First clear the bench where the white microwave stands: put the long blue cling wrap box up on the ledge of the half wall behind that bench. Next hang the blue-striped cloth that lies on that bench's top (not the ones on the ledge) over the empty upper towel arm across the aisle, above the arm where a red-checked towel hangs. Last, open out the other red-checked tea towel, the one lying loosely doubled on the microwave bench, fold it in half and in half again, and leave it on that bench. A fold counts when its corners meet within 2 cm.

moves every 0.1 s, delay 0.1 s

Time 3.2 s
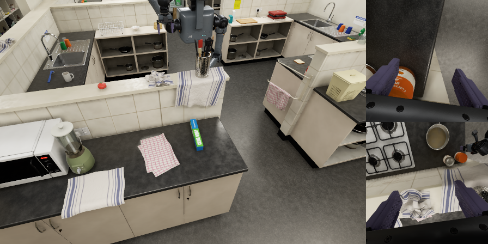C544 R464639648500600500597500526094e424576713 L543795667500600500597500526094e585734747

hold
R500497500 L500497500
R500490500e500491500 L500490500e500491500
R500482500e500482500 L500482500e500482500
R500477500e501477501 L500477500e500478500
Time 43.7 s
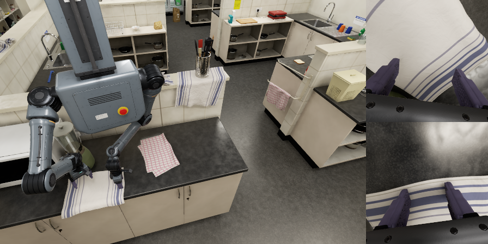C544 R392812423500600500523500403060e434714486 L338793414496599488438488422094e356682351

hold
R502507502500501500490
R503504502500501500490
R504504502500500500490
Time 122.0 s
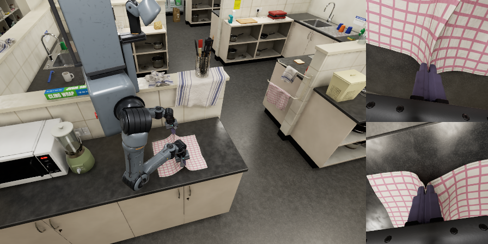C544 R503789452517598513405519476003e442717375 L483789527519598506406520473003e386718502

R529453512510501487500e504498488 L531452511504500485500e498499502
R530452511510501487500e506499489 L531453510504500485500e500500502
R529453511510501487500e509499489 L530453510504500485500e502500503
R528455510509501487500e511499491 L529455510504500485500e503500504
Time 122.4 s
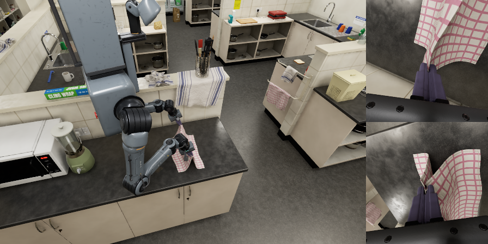C544 R516768458535590527411541482003e445716370 L496768532540591512413542475003e387718503

R525457509508500488500e510499494 L527457509503500486500e505500504
R520466507507500490500 L521466507503499489500e505500504
R514477505505501493500 L515476505502500493500e504500503
R507489502503501496500 L507488503501500496500e502500503
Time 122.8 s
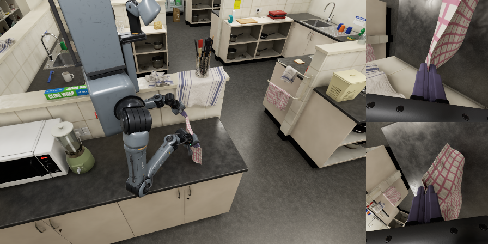C544 R525753461548580535417555487003e448716368 L505753535554583516421557477003e389718505

R503496502
hold
hold
hold
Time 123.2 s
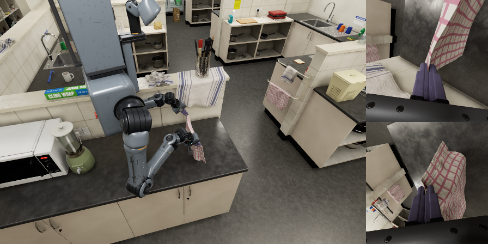C544 R526752461549579536418556489003e449716368 L506752536555582516422558477003e389718505

R485506496500499500500 L485506496501499500500
R469512492 L469513492501497501500
R456519489500499500500 L456519489501496501500
R455521489500499499500 L456520489502496501500e451485515
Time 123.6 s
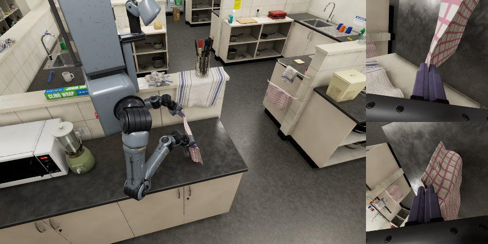C544 R514757458549579537418557487003e444713361 L494756533554582519422557475003e375716507

R454524488e475489483 L454524488e454483514
R455527489499499500500e474490487 L455527489501498501500e458483506
R457530489498499501500 L457530489e464483500
R459532489497500501500 L459533490e468483498
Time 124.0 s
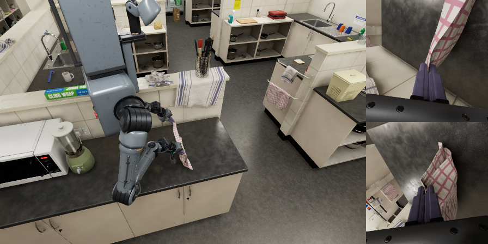C544 R497766454549579537419557486003e436710355 L477766528552582522422557473003e361710511

R460534491497501501500 L460535490e473484496
R461535491497501501500 L461535491
R462535490497501501500 L462535491499501501500
R461535490496501501500 L461535490
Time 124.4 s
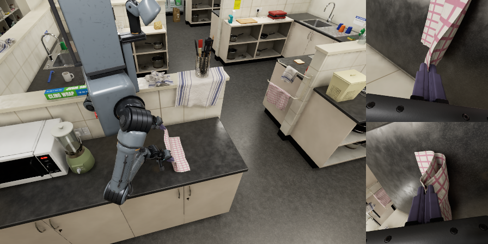C544 R477784448548582532418555484003e427706355 L457784523552583522422556473003e346702508

R460534491496501501500 L461534491500502500500
R461533490496501500500 L461533490e486489500
R463530490496501499500 L463530490499502499500e489490502
R465526491497501498500 L465527491499503499500
